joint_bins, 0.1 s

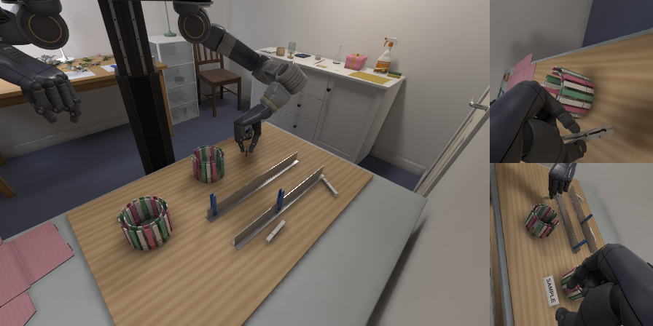R joints 68 93 -73 110 115 -71 -26, 404 -168 250, 0 0 -100, 36 93 0, 14, tips 15 26 124, 15 68 125, 7 44 74, -10 41 66, -21 39 59. L joints 71 61 -79 90 102 -87 -102, 436 244 89, 30 -16 -94, 38 93 -4, 3, tips 16 -32 125, 17 -55 126, 7 -44 67, -10 -41 60, -22 -40 54. Torso joints 603. Base. Camera 942 -14 473, -70 36 -61, 42 90 4

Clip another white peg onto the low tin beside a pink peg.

128 128 128 128 128 128 128 39 128 128 128 128 128 128 128 128 128 128 128 128 128 128 128 134 121 129 130 128 130 113 1 128 128 128 128 128 128 128 128 128 128 128 128 128 128 128 128 128 128 128
